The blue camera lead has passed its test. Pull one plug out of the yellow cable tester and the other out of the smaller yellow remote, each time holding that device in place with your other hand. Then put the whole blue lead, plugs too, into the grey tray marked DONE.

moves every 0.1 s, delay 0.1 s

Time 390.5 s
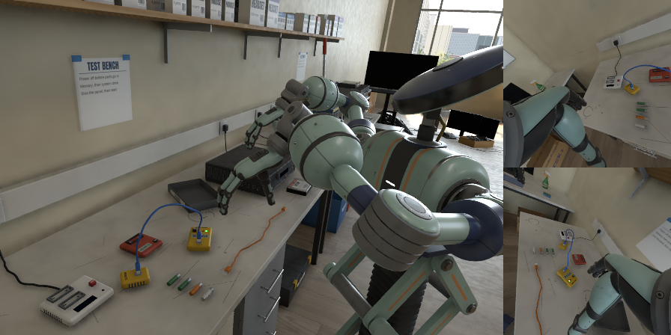C521 R521589537500600499405500468096t515488623i521606624m504606625r487607622e613559593 L504589424500600500595500532096t515512623i521394624m504394625r487393622e561561359

R502500501 L502499500
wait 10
Rm500499500
Ri498500500m500485500r500492501
Ri496500500m500453485r500462496
Ri495500500m501445465r502437471
Rm502457453r502446450
Ri498500500m502481463r503471453
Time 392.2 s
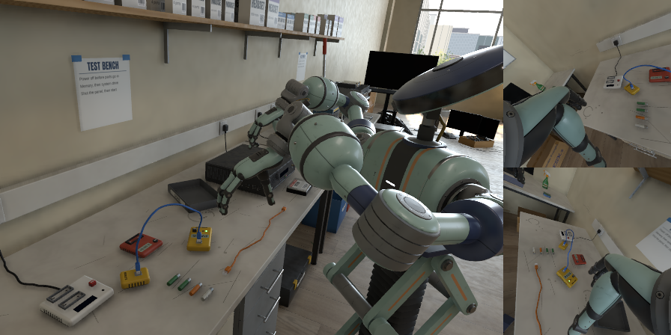C521 R521589537500600499405500468081t515488623i518606624m504562611r487568617e613559593 L504589424500600500595500532096t515512623i521394624m504394625r487393622e561561359

Rr501495472
hold
Rr500501495
Lt501500500i500499500
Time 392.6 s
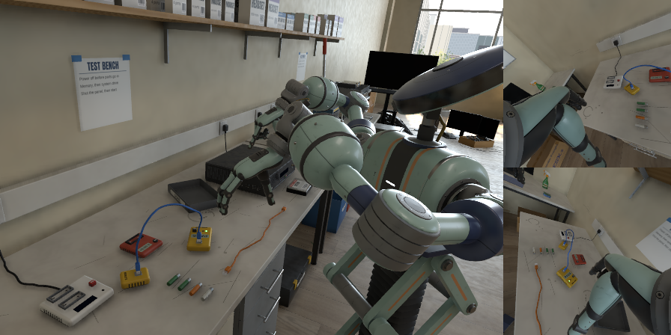C521 R521589537500600499405500468071t515488623i516605624m506543575r490540568e613559593 L504589424500600500595500532096t515512623i521394624m504394625r487393622e561561359

Lt524485503i501491496m500495499r500499500
Lt552455494i502480490m500483497r499490497
Lt558426475i505465475m500470490r498479491
Lt531411456i505468474m500462481r496475486
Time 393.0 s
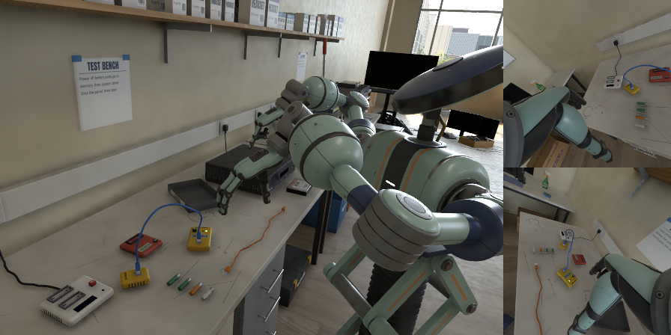C521 R521589537500600499405500468071t515488623i516605624m506543574r490541566e613559593 L504589424500600500595500532095t540498625i522388621m504388625r487391621e561561359

Lt495425457i504481483m500475486r496474481
Lt481454472m501486489
Lt483480488i501497496m501493493r499490491
Lt489492496i500497496r499496495
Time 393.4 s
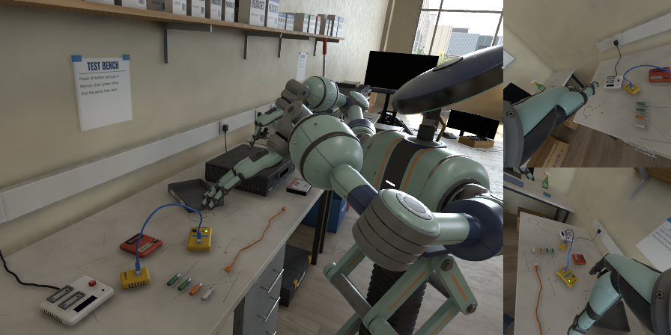C521 R520589537500600499405500468071t515488623i516605624m506543574r490541566e613559593 L504589424500600500595500532033t566404578i527359600m504352608r483359602e561561359

hold
R501500501t500502500i500499500 L501501502t496498500
R495506498498501499500t500505501i499495501 L501507507500503501500
R488514495496503498500t500508501i500492501 L501515515499506503500
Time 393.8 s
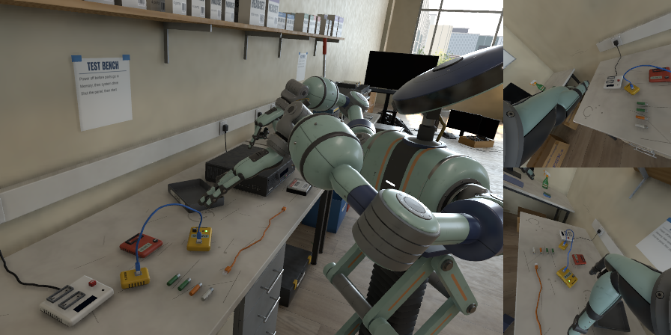C521 R520589537500600499405500468071t515488623i516605624m506543574r490541566e613559593 L504589425500600500595500532028t556396574i526359600m505346602r482356597e560561359

R477524490493505496500t500509501i500490501 L502526525499511505500t501501500
R468532487490506494500t500511501i500490501 L503535534499514506500t501500500
R462537485489507493500t500511500i500490500 L505540539499516506500t500500499
R460538485489508493500t500511500i500490500 L506541541499517507500
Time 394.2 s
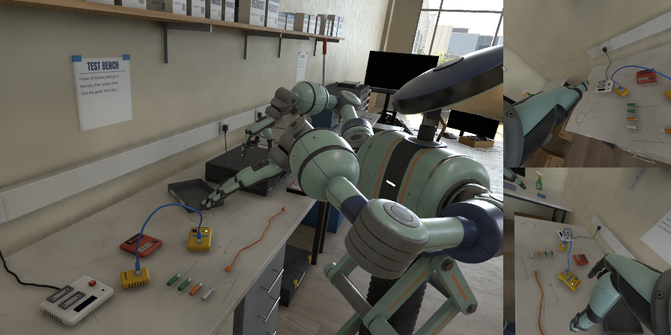C521 R511598533505599489403502474055t515499624i515594625m506543574r490541566e602559595 L505599434494600499598506519029t556396575i526359600m505346602r482355597e558567362

R461537484489508494500t500511500i500489500 L508541541499517507500t499500500e491526512
R461537484489508494500t500511500i500489500 L508541540499517507500e492526512
R461537484489507494500t500511500i500489500 L507540539499517507500
R461537484490506495500t500509500i500489500 L506541540499517507500
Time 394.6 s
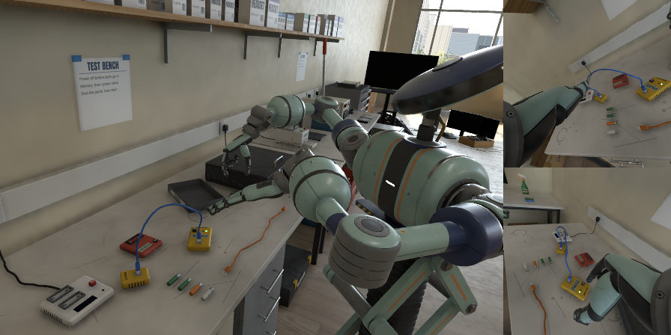C521 R494614526513595472402508484035t515512625i515580625m506543574r490541566e582566595 L507616450484599500599516495029t555396574i526359600m505346602r482355597e554577368

R461538483493505497500t500508500i500495500 L504542539499517507500
R463538482496503498500t500502500i500496500 L503542539499516507500e495528517
R466539481t500503500 L501542538499513506500e495526521
R469540481t500503499i500494499 L498541538500510504500e496529525
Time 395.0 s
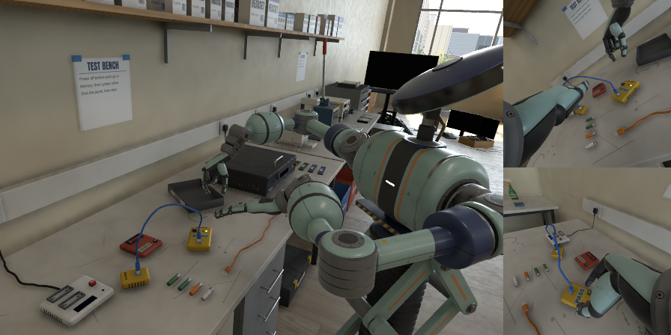C521 R478630519516590460401513490020t515522625i515572626m506543574r490541566e564580591 L509634466474597504592526471029t555396574i526359600m505346602r482355597e551588376

R475540481t501514497i502484496m500500497r500500498 L495541539500506502500e499539529
R482538482t500502500i500498500m500501500r500499500 L492541538e505553532
R491527487t500498501i499505501m500500501 L489541537e511560535
R498515493r500500501 L485540536501500501500e517560537
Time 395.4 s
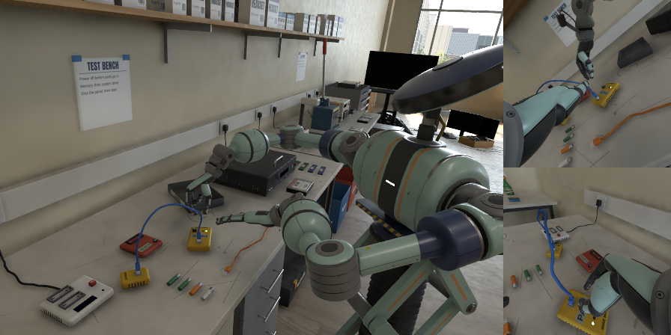C521 R466646512517590460401514490007t516530623i517560623m506543573r490540565e552593584 L507651483471596506588529462029t555396574i526359600m505346602r482355597e551604389

R501504498 L480539534e521554540
L478537530e519540540
R501499501 L479530522
L483521514
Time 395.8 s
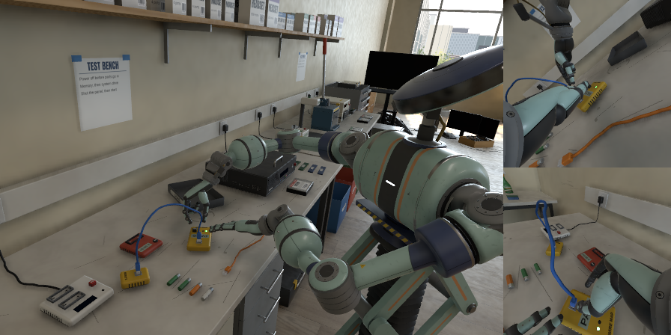C521 R465651510516590460401513490017t515524625i515570625m506543575r490540566e550596582 L500668497471596506588529461029t555396574i526359600m505346602r482355597e559625405

L490510506
hold
hold
hold
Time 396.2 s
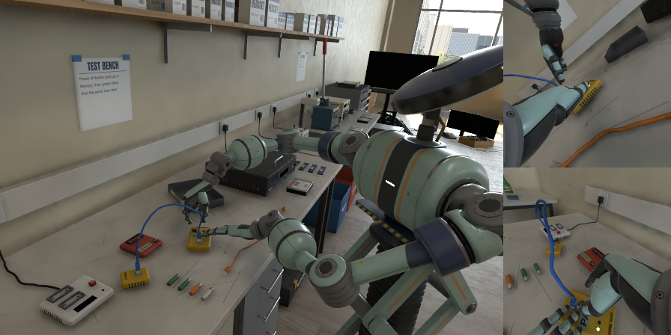C521 R465651510516590460401513490017t515524625i515570625m506543575r490540566e550596582 L495674501471595506588529462029t555396574i526359600m505346602r482355597e561627411

hold
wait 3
R502498501
L502498500
R502498501
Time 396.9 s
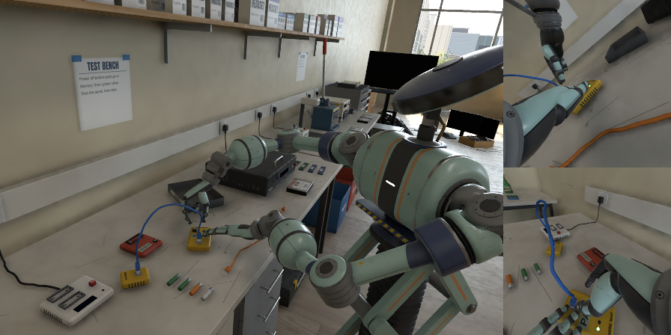C521 R465651510516590460401513490017t515524625i515570625m506543575r490540566e551596582 L495674501471595506588529462029t555396574i526359600m505346602r482355597e561627411

hold
R502499501
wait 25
R502502499 L499502502
R503506498 L496506503
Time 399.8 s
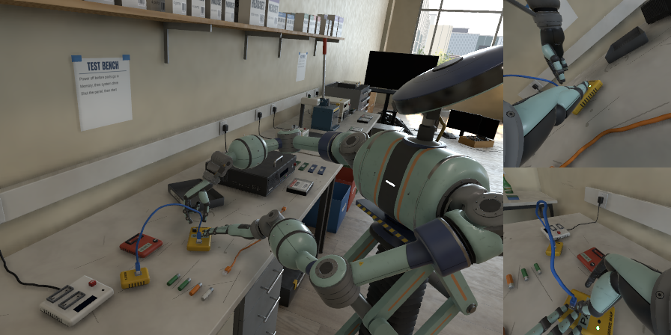C521 R465650510516590460401513490017t515524625i515570625m506543575r490540566e551595582 L495674501471595506588529462029t555396574i526358599m505346602r482355597e560627411

R505512495 L494512504i500499499
R506516494 L493517503
R506518493 L494520502i500498497
R505518493500500501500t500504500i500498500 L496519502i500499498e510511513
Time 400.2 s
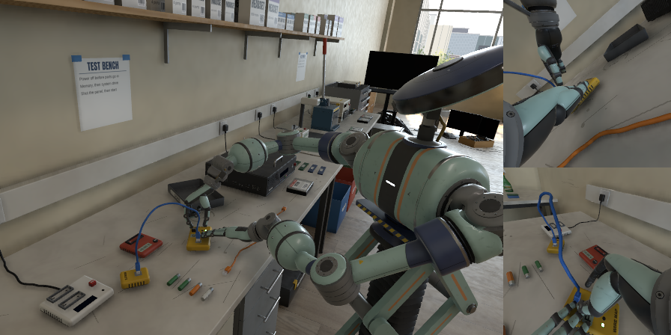C521 R467655508516590460401513490017t515524625i515570625m506543575r490540566e550597582 L493678502470595506588530462029t555396574i526358599m505346602r483355597e562628414

R504514494t500507500i500495500 L498518501m500501501
R503510496 L500521500i501500500m500502501r500501502
Rt500506500i500499500 L499521499i502504504m501503503r501501502
Rt500505500i500500499 L499519499i503504504r501501502
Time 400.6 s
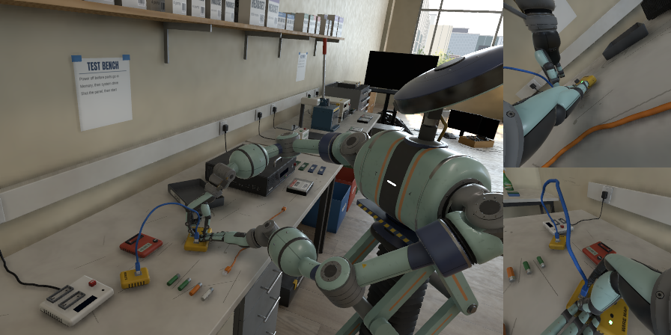C521 R468660505515591460401512490011t515530625i515569626m506543575r490540566e550600581 L491683503467594508586534462033t555396574i525354593m503343598r482354595e566632417

Rt500505500 L499517498i504505505m502503504r502503504
Rt500505500i500499500 Li505505505m502504505r502504505
Rt500505499i500501500 Li505506506m503505506
Rt499505500 Li505506506m503506507r501505507
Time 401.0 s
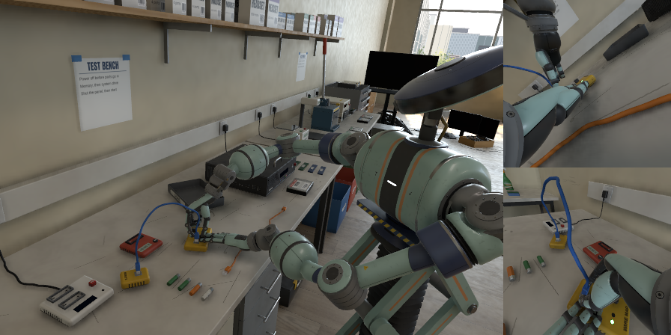C521 R468661505515591460401512490006t515535625i515570625m506543575r490540566e550600581 L491684504464593510585537463034t555396574i525352591m503342595r482352593e567634417

Rt499504500 Li505507506m502506508r501506507
Rt500503500 Li505507506m502507509r501507509
Rt500501499i500499500 Li505506505r501508509
Rt501510496i501489498m500500498r500500499 Li505505505m502509511
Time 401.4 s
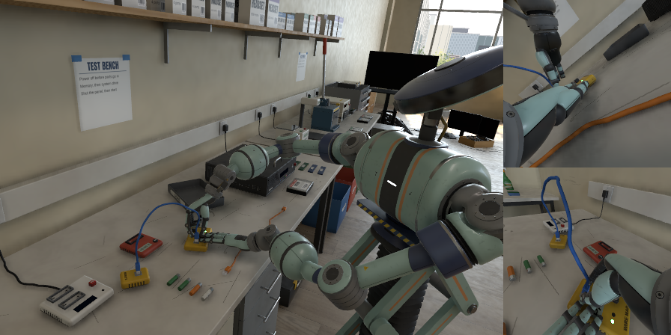C521 R468661505515591460401512490002t515540625i515571625m506543575r490540566e550600581 L491685504464593510585537463034t555396574i526352590m504342595r482351593e567634417

R499499501t503523489i504475492m500500497r500500497 Li505506506m502510512r501509510
R499497501t505534480i506463484m500500497 Li505507507m502511513
R499492501t506535478i507461481m500500497r500500497 Li504507508m502512514
R500487501m500500497r500500497 Li504507509m502513514r500510511
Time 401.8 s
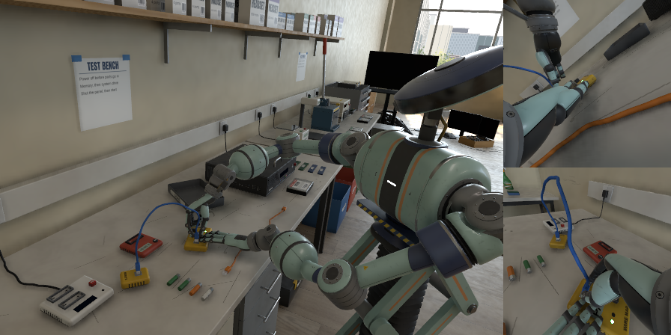C521 R468661505515591460401512490000t515544623i516569625m506543572r490540564e550600581 L491685504463593509585538464034t555396574i527353590m504342596r483352594e567634418

R500481501m500500497 Li503508509m502514515r500510511
R501482502t506533479m500500497r500500497 Li503508510m502514515r500511512
R499487502m500500497r500501497 Lm502515516
R499492502 Li503508510m502516516r500511511
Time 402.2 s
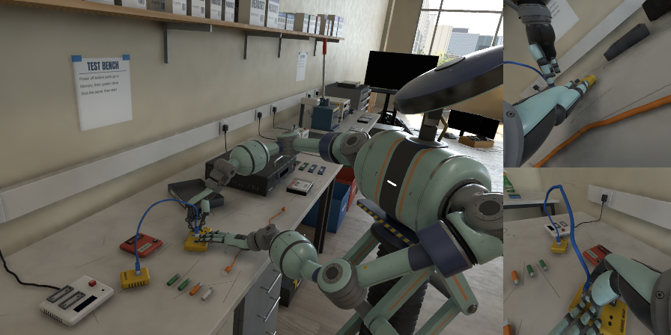C521 R468654505515591460401512490000t515545622i515569625m506543568r490540560e550598581 L491684504463593509585538463033t555396574i528354592m504343598r482353595e567634418

R499496501t506533480m500500497r500501497 Lm502516517r501511511
Li502508510m502517517r501511511
Li502508510m502517517r501511511
Rm500501498r500501499 Li502509510
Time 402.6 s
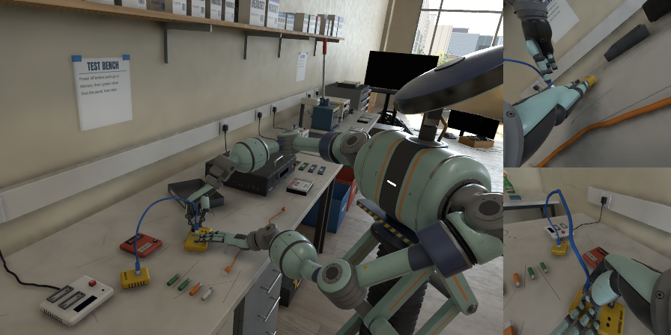C521 R468652505515591460401512490000t515545622i515569625m507543565r490542557e550597582 L490684504463592510585538463032t555396574i528355594m504344600r482354597e567634418

Li502511511m502518517r501511511
Li502511511r501511511
R499502502 Li502511511m502518516
R498503503
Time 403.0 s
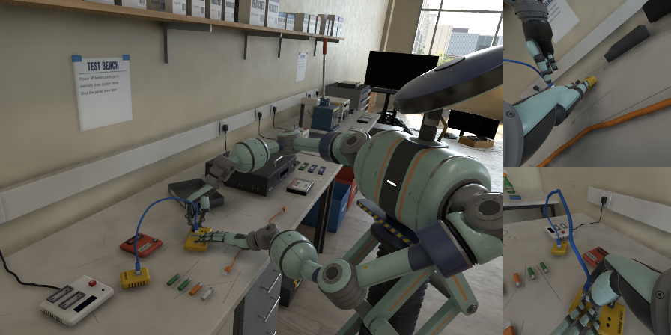C521 R468652505515591460401512490000t515545622i515569625m507544563r490543556e550597582 L490683504463592510585538463031t555396574i527356595m504346601r482355598e567634417

Li502511511
hold
R499501501 Lm503518516
hold
Li501511511r501509509
hold
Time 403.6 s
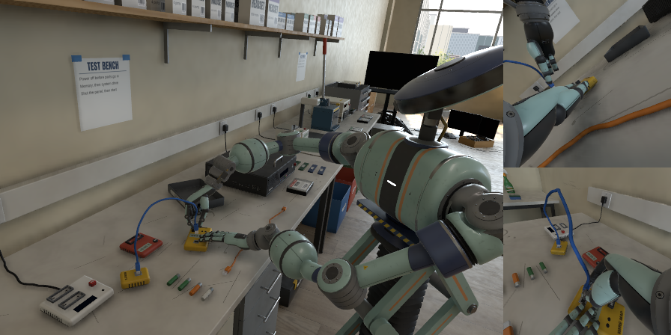C521 R468653505515591460401512490000t515545622i515569625m507544563r490543556e550597581 L490683504463592510585538463030t555396574i527356596m504346601r482356598e567634417

R495502504 L503516497i501511512m503518516r502509509
R489504506 L503511496
R480507510e484509485 L504502496r502508508
R472508514e481512481 L506493495
R466508516 L512483494i500508508m502516514r501506506
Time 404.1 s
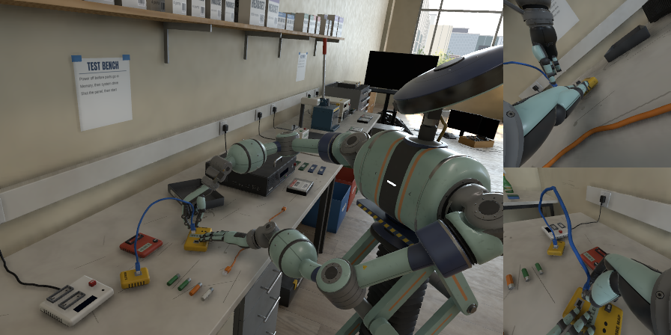C521 R463654507515590460401512490000t515545622i515569625m507544563r490543556e548598580 L491682504465593509585536463028t555396574i528358599m505349604r483358601e566633417

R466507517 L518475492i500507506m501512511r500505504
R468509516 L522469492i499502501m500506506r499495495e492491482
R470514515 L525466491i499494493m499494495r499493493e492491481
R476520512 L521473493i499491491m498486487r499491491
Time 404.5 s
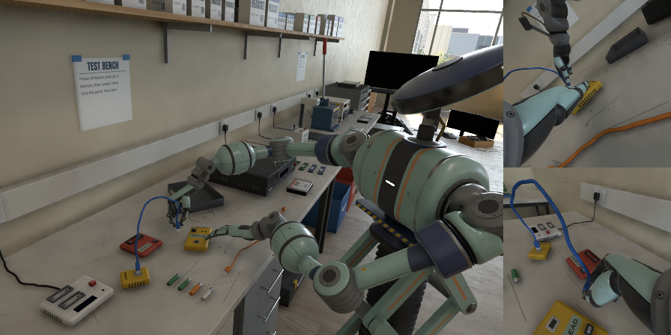C521 R449658514516590460401513490000t515545622i515569625m507544563r490543556e542603574 L496672500470595507587531462017t555396574i528367608m507362617r484364606e563631411

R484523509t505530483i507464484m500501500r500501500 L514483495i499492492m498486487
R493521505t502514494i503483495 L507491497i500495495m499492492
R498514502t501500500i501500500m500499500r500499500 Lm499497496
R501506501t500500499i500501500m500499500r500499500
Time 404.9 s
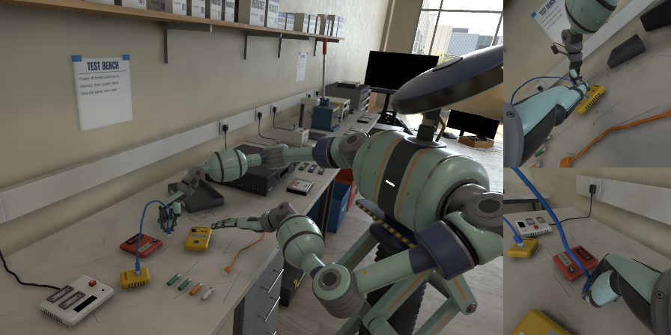C521 R441667518516590460401513490000t515545623i515568625m506545563r490543556e538608567 L502665498471595506588530462029t555396574i527358598m505348604r483355598e562629406

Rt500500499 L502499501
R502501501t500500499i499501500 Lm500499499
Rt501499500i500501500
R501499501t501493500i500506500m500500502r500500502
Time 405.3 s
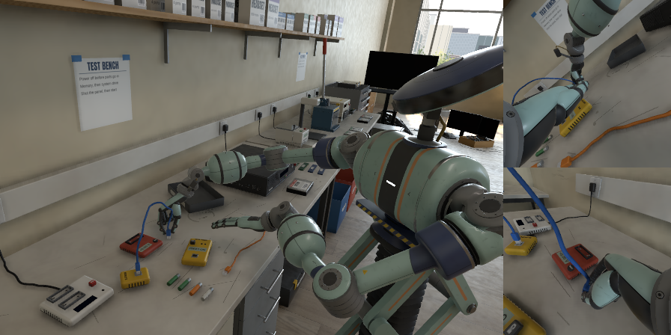C521 R441669519515590460401512490000t514542622i515571625m507544563r490542556e537609567 L502664498471595506588529462030t555396574i527357597m504347602r483355597e562629406

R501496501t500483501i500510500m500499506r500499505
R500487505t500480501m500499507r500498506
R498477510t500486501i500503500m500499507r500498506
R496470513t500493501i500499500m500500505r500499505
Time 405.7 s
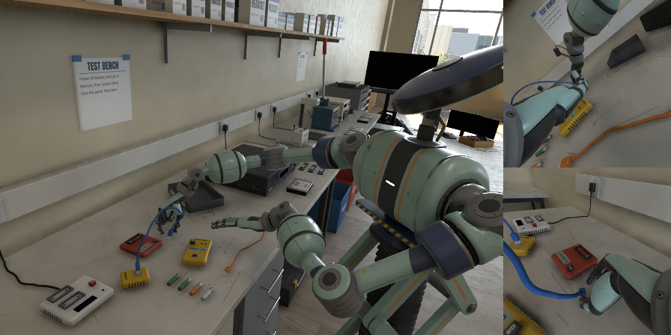C521 R440667519515591460401512490018t515528623i515579625m507543568r490541560e537608567 L502664498471595506588529462030t555396574i527357597m504346602r483355597e562629406

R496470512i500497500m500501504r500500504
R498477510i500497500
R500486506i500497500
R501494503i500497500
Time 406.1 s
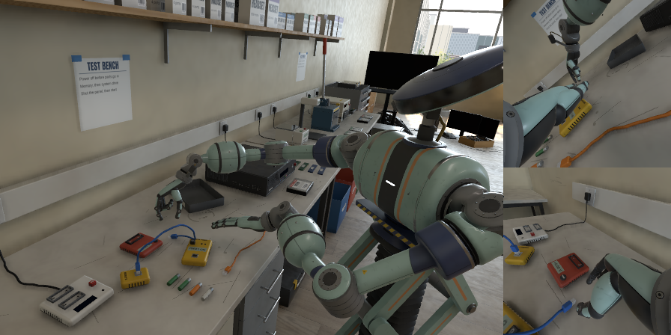C521 R439656524515591460401512490024t515521624i515578625m507544574r490540566e537604569 L502664498471595506588529462030t555396574i527357597m504346602r483355597e562629406

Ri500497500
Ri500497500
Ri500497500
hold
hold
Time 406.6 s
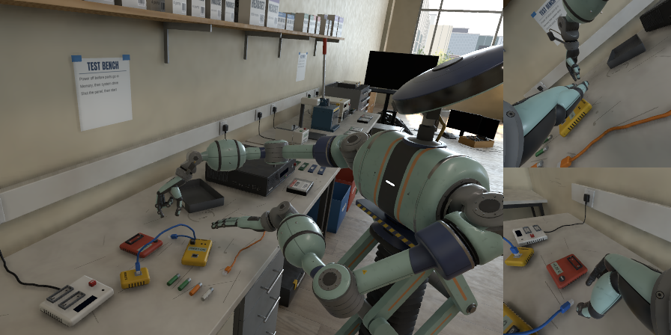C521 R438655525515591460401512490022t515521624i515573625m507544574r490540566e537603569 L502664498471595506588529462030t555396574i527357597m504346602r483355597e562629406

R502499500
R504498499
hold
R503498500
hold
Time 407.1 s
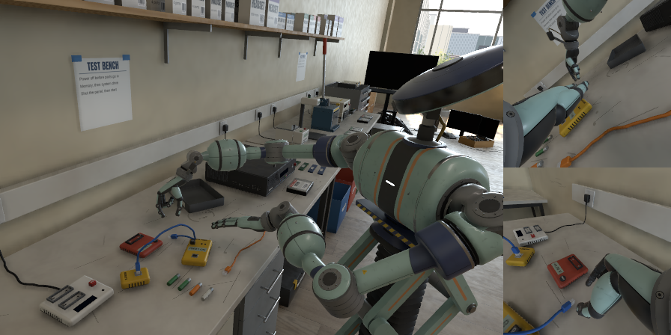C521 R439654524515591460401512490022t515521624i515573625m507544574r490540566e538603569 L502664498471595506588529462030t555396574i527357597m504346602r483355597e562629406

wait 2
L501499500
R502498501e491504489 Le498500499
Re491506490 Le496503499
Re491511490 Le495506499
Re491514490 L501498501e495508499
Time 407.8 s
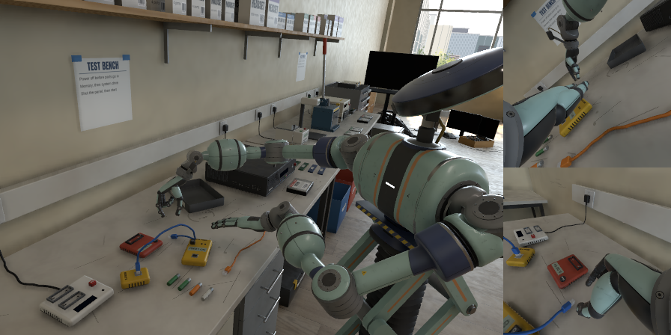C521 R439654524515591460401512490022t515521624i515573625m507544574r490540566e537603570 L502664498471595506588529462030t555396574i527357597m504346602r483355597e561630406

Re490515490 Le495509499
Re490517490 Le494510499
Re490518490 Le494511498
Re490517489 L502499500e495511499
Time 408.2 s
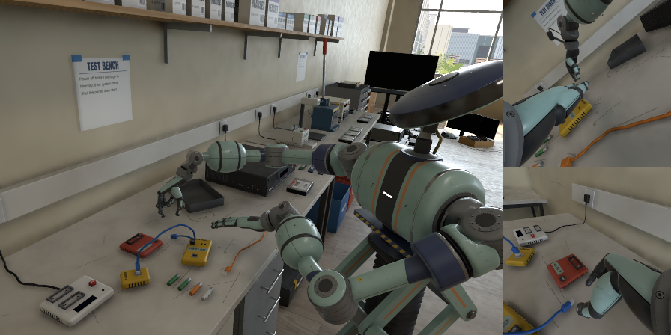C521 R439654525515591460401512490022t515521624i515573625m507544574r490540566e537608571 L502664498471595506588529462030t555396574i527357597m504346602r483355597e559634406

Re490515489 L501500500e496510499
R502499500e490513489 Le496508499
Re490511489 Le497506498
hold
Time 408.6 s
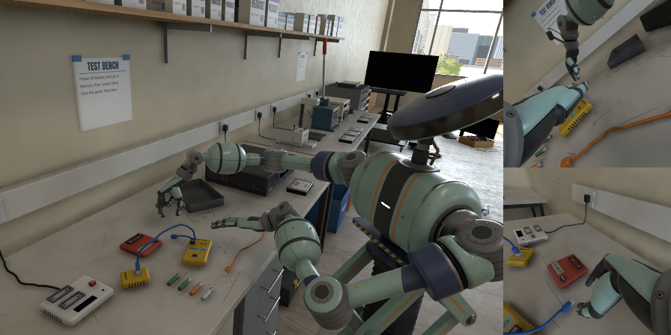C521 R439654524515591460401512490022t515521624i515573625m507544574r490540566e537613571 L502664498471595506588529462030t555396574i527357597m504346602r483355597e558638406

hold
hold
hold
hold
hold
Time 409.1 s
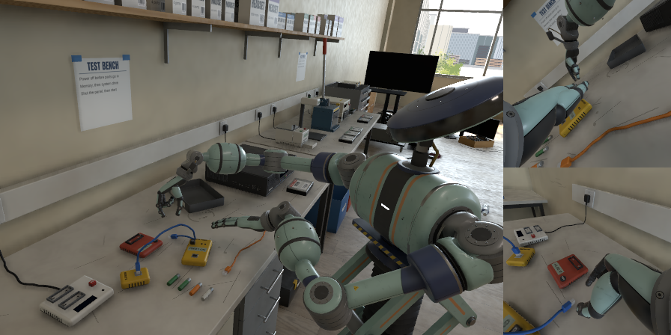C521 R439654524515591460401512490022t515521624i515573625m507544574r490540566e537614571 L502664498471595506588529462030t555396574i527357597m504346602r483355597e557639407

R502494494498499500500t500503500i500497500 L502498491499499500500e496494489
R502489486496498500500t501509499i501491499m500500499r500500499 L503497480499498499500e492485478
R502485471493496500500t500501500i500499500m500500501r500500501 L498496465499496498500e490476465
R501484458490494500500t500504500i500497500m499500500r500500501 L492496454499495497500e495480459
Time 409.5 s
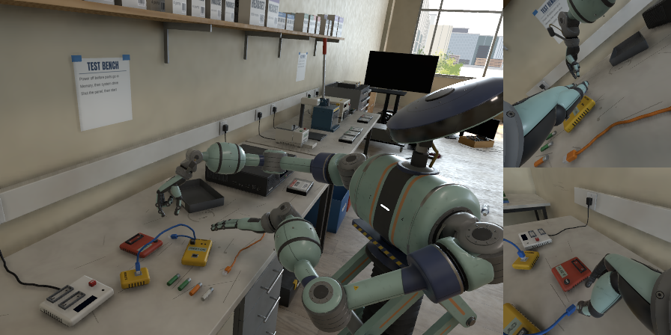C521 R439651521516589457401512487014t515526624i515568625m507544574r490540565e536614570 L502663493471596505589528463030t555396574i527357597m504346602r483355597e555636403

R497488449489493500500t500497501i500503501m500500501r500500501 L484499448498495497500e499483458
R493493446489492500500 L478501450498495497500e502486463
R489498445489492500500t500498500 L472503453499494497500e503488470
R486501447488493500500 L467504455499494497500e502487477
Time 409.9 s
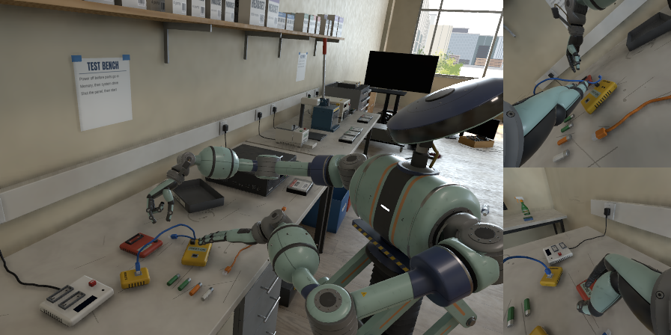C521 R436647499521582446404509475017t515524625i515570626m507544574r490540566e529617561 L494663472475597501592524470030t555396574i527357597m504346602r483355597e553628387

R484504449488493500500 L463506460498494498500e500489487
R484507452489493500500 L461506465498495498500e499492495
R490509461492495500500 L466507475499496498500
R496508472494496500500 L471506482499496499500
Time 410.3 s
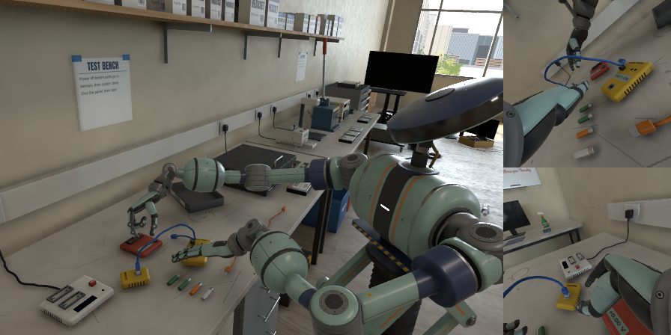C521 R427649478527572436407504464018t515524624i515570626m507544574r490540566e519620542 L477666456478598497595520476030t555396574i527357597m504346602r483355597e553623380

R499507480495497500500 L476506489499497499500
R502506482495497500500 L475506491499497499500
R505506485496498500500 L473509492499497499500
R508504490497498500500 L475510494499497499500
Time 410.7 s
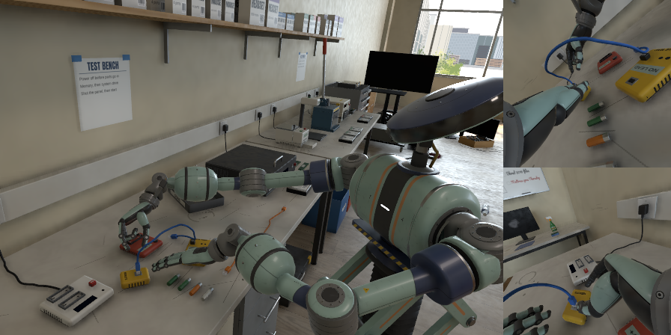C521 R425652470531568433408502460018t515524624i515570626m507544574r490540566e515619527 L467668452481598495596518480030t555396574i527357597m504346602r483355597e552623384

L486506497500498500500
R510498500
L502499500
hold
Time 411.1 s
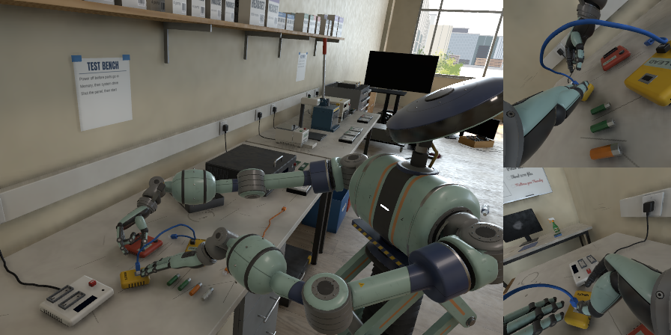C521 R425654467532566432409501458018t515524624i515570626m507544574r490540566e514618522 L460671451482598494597517483030t555396574i527357597m504346602r483355597e551623389

hold
R508500500500501501500 L499502502
R510503498 L496504503
R513507494501502501500 L494509504
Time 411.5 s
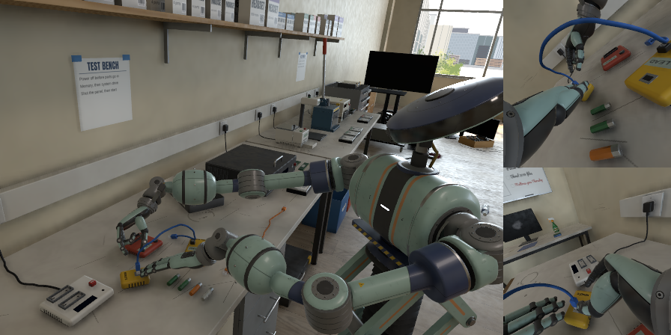C521 R425654467532566432409501458018t515524624i515570626m507544574r490540566e514618522 L459672451482598494597517483030t555396574i527357597m504346602r483355597e551623389

R514510491t500501500i500498500 L494514504
R514511489500502501500t500505500i500495500 L496518503
R512511488i500494500 L499518501e499506516
R510509491500501501500t500505500i500494500 L501518500
